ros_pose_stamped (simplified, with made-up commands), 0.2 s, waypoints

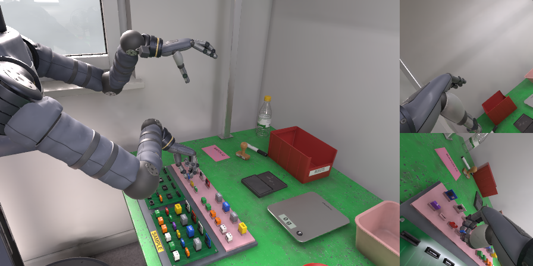R 538 -51 800, 2 -41 -91, 100 -5 4, 0, tips 15 39 125, 24 55 125, 6 54 126, -10 41 59, -21 41 53. L 587 -26 1191, 64 -18 -74, -72 20 -67, 96, tips 15 12 123, 21 -106 124, 4 -106 125, -13 -107 122, -28 -104 102. Base. Camera 164 -823 1421, 42 78 -46, 89 -46 3
right_pose: {position: {x: 0.5380, y: -0.0512, z: 0.7997}, orientation: {x: 0.710, y: 0.672, z: -0.139, w: 0.159}}
right_gripper: {position: 0.0005}
right_thumb: {thumb_x: 0.0150, thumb_y: 0.0391, thumb_z: 0.1245}
right_index: {index_x: 0.0240, index_y: 0.0548, index_z: 0.1253}
right_middle: {middle_x: 0.0061, middle_y: 0.0544, middle_z: 0.1262}
right_ring: {ring_x: -0.0096, ring_y: 0.0406, ring_z: 0.0591}
right_little: {little_x: -0.0209, little_y: 0.0407, little_z: 0.0534}
left_pose: {position: {x: 0.5873, y: -0.0261, z: 1.1912}, orientation: {x: -0.563, y: 0.745, z: -0.287, w: 0.215}}
left_gripper: {position: 0.0960}
left_thumb: {thumb_x: 0.0150, thumb_y: 0.0120, thumb_z: 0.1231}
left_index: {index_x: 0.0211, index_y: -0.1057, index_z: 0.1242}
left_middle: {middle_x: 0.0040, middle_y: -0.1062, middle_z: 0.1253}
left_ring: {ring_x: -0.0126, ring_y: -0.1069, ring_z: 0.1215}
left_little: {little_x: -0.0282, little_y: -0.1044, little_z: 0.1022}
base: {forward: 0.0000, left: 0.0000, turn_left: 0.000}

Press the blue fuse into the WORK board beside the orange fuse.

right_pose: {position: {x: 0.5295, y: -0.0533, z: 0.8145}, orientation: {x: 0.710, y: 0.672, z: -0.139, w: 0.159}}
right_gripper: {position: 0.0000}
right_thumb: {thumb_x: 0.0161, thumb_y: 0.0545, thumb_z: 0.1188}
right_index: {index_x: 0.0226, index_y: 0.0481, index_z: 0.1228}
right_middle: {middle_x: 0.0055, middle_y: 0.0455, middle_z: 0.1221}
right_ring: {ring_x: -0.0096, ring_y: 0.0413, ring_z: 0.0574}
right_little: {little_x: -0.0211, little_y: 0.0409, little_z: 0.0525}
left_pose: {position: {x: 0.5870, y: -0.0263, z: 1.1915}, orientation: {x: -0.563, y: 0.745, z: -0.287, w: 0.215}}
